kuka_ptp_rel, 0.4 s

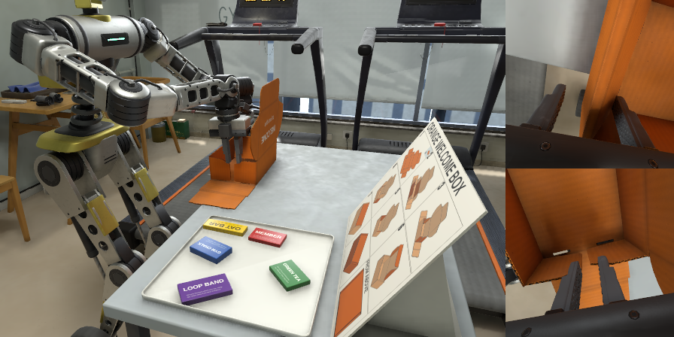R joints 66 10 -81 82 62 -89 -21, 456 9 838, 9 1 -100, 100 1 9, 22. L joints 30 40 -41 105 50 -100 42, 405 228 798, 0 -1 -100, 1 -100 1, 60. Torso joints 410. Base. Camera 837 -936 1219, -30 88 -38, 95 32 -1

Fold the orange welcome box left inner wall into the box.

R: PTP_REL {A1 0.01, A2 -0.07, A3 -0.02, A4 -0.05, A5 -0.01, A6 -0.02, A7 0.03}
R: GRIP(24.0)
L: PTP_REL {A1 0.24, A2 0.13, A3 0.22, A4 -0.13, A5 0.36, A6 -0.33, A7 -0.33}
L: GRIP(11.5)
